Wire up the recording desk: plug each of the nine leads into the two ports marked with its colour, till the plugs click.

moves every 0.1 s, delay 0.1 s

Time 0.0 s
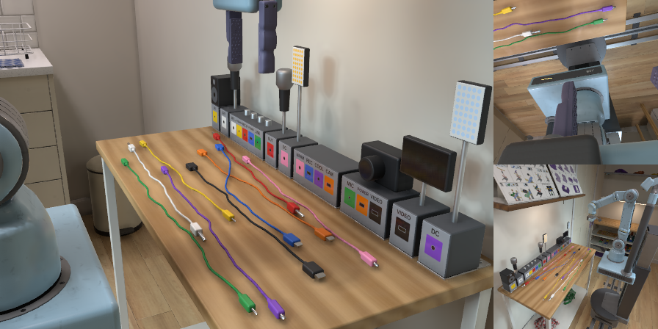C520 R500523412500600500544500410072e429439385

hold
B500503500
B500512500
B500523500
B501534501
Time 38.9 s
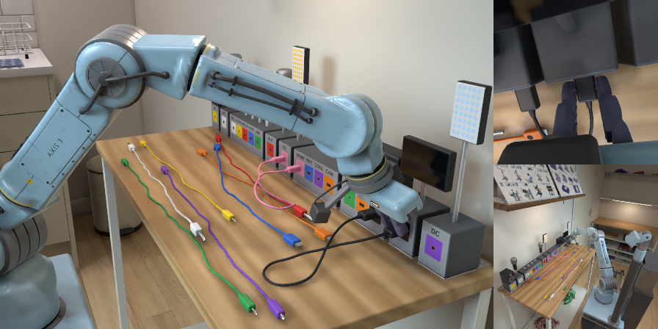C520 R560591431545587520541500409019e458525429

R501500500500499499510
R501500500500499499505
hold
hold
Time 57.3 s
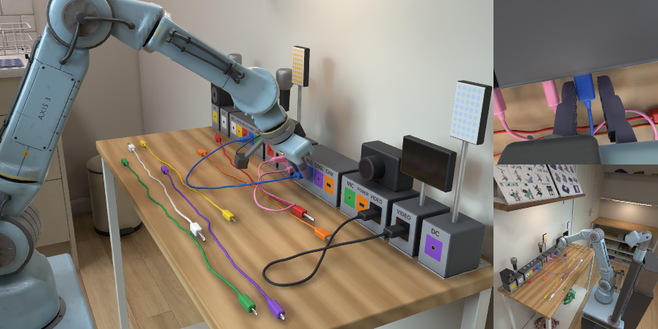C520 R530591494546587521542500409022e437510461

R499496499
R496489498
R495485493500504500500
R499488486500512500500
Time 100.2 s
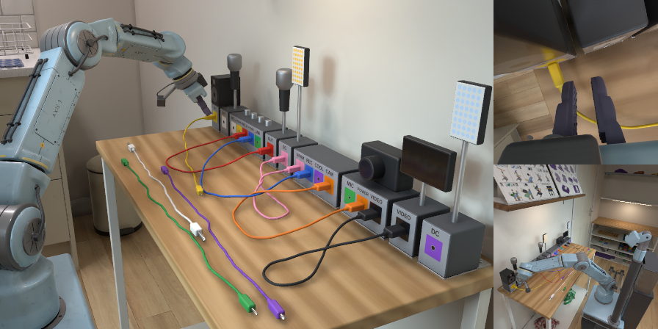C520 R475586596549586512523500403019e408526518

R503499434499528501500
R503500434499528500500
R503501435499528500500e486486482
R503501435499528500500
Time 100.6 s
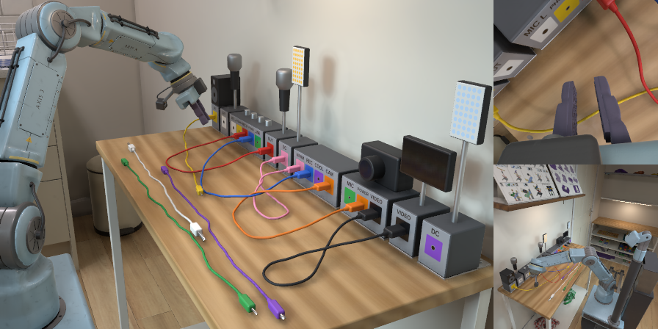C520 R477585567550586491482501402019e402518509

R502501436499528500500
R502501435499528500500
R502501435499528501500
R501500434500529501500
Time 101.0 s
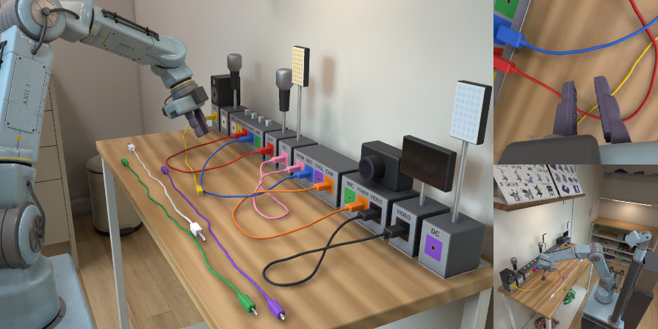C520 R478585540542586472444500417019e400513500

R501500435500529500500
R501502436499528500500
R501505437499528501500
R501508443499526500500
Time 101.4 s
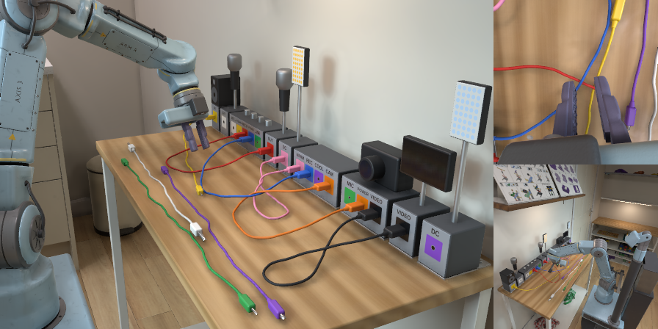C520 R479586511527586457415500448019e402509493

R500513452499523500500
R500512469499515500500
R500506486500507500500
R500501498500502500500
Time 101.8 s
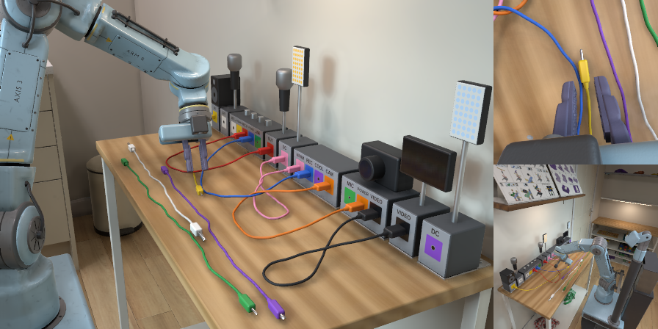C520 R480590494514586451404500474019e404509492

hold
hold
hold
R501511496
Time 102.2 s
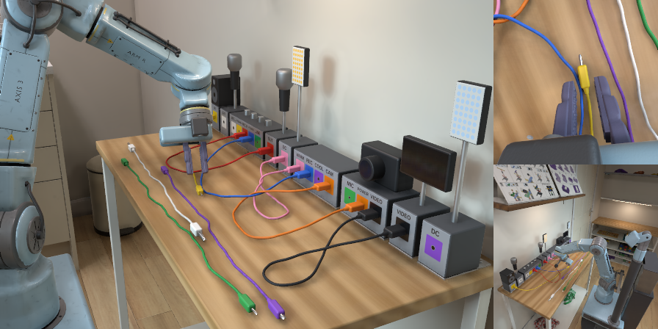C520 R480590494513586451403500475019e405509492

R501522493
R501520495501499501500
R501512498501499500481
R500506500500500500500
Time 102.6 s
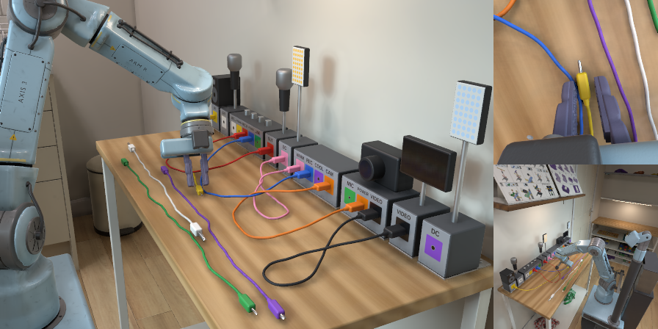C520 R480597492513586451403500474019e407511495

hold
R500500500
hold
hold
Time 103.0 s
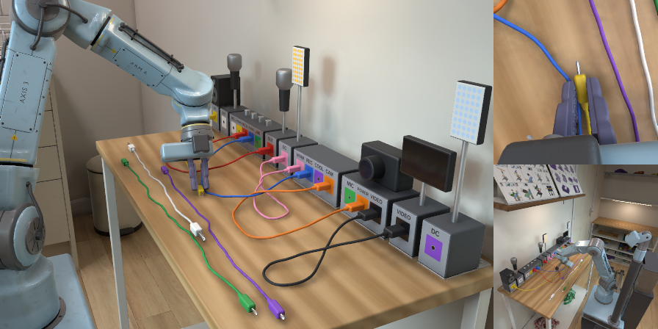C520 R480598492513586451403500474011e407511496

R500500501
R499500506
R497499512
R496498515
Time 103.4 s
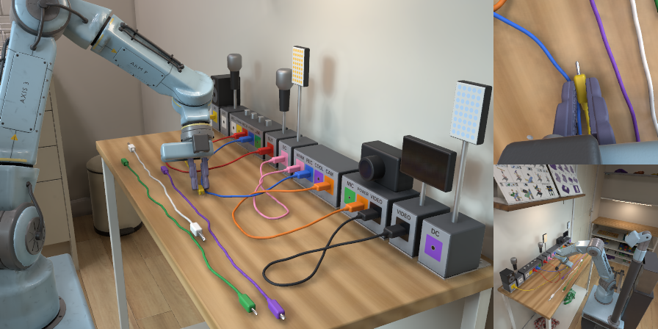C520 R480598493513586451403500474010e406512497

R496497514
R497492511
R498483508500498500500
R494473508500492500500
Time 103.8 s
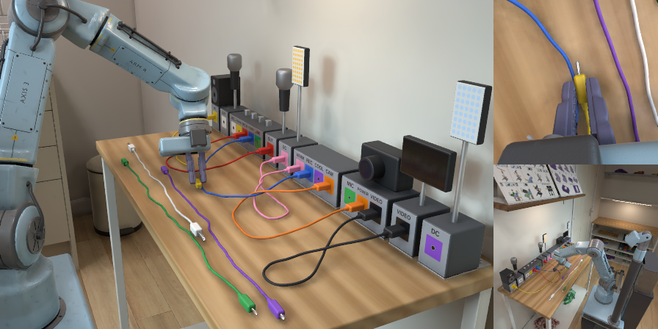C520 R478595499513586451404500474010e404511496

R488467511500484500500
R484464517500478500500
R483465520500476500500
R488478513500485500500
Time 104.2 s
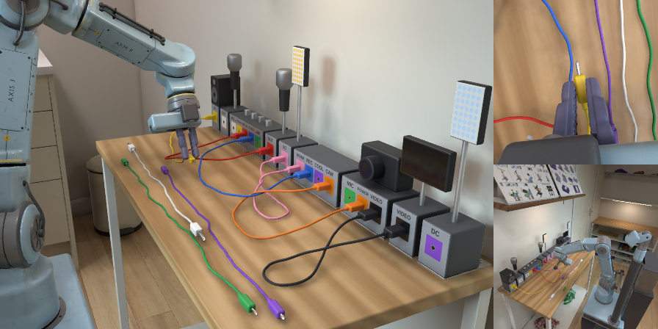C520 R473581505525586456414500450010e398504480

R496492505500495500500
hold
hold
hold
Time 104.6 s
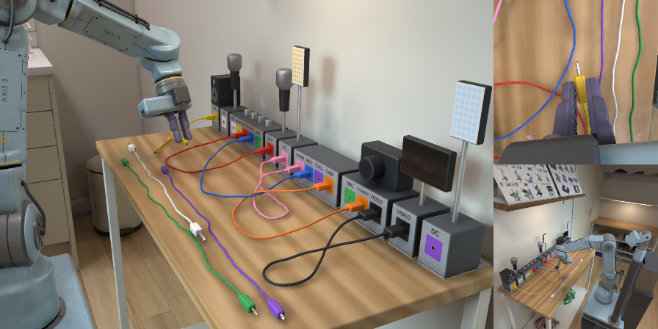C520 R471577507529586459419500442010e398504478

R494489515500488500500
R489478531500477500500
R491478541500472500500
R499487545500473500500e494502510
